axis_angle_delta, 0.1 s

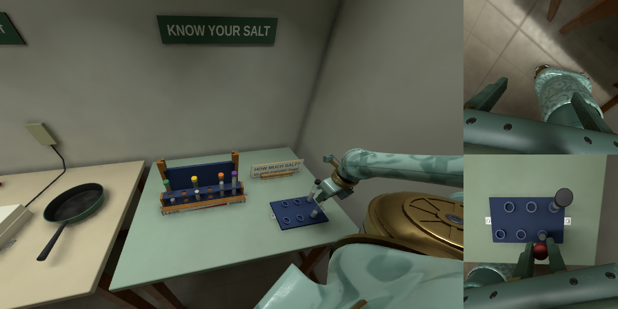R 208 -550 934, 19 -5 -98, -24 -97 0, 22. L 278 239 761, 0 0 -100, 0 -100 0, 110. Base. Head -38 37. Camera 125 -53 1417, 63 -49 -60, -61 -79 0

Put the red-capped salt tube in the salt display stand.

right position: 0.0 0.0 0.3; gripper: 1.8
left position: 0.0 0.0 0.0
base: 0.0 0.0 0.0
head: 0.1 0.1
